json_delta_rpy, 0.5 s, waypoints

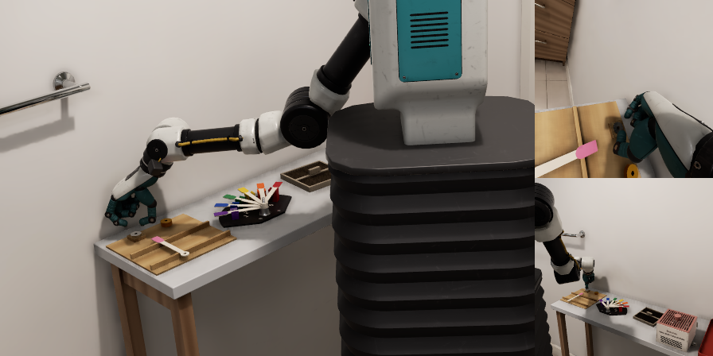R 594 -312 34, 0 0 -100, 100 2 0, 13, tips 17 27 107, 17 67 108, 6 43 74, -10 40 66, -21 39 59. Base. Camera 81 1389 840, 12 -92 -38, -99 -9 -9

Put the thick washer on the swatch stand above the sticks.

{"arm": {"position": {"x": -0.7, "y": -1.3, "z": -23.7}, "rotation": {"roll": -0.5, "pitch": -0.2, "yaw": 0.4}, "grip": 0.20, "thumb": {"thumb_x": -0.5, "thumb_y": -3.3, "thumb_z": 0.0}, "index": {"index_x": -0.5, "index_y": 3.3, "index_z": 0.0}, "middle": {"middle_x": 0.0, "middle_y": 0.1, "middle_z": -0.6}, "ring": {"ring_x": -0.4, "ring_y": 0.0, "ring_z": -0.5}, "little": {"little_x": 0.5, "little_y": 0.1, "little_z": -0.9}}, "base": {"forward": 0.3, "left": 0.3, "turn_left": 0.1}}
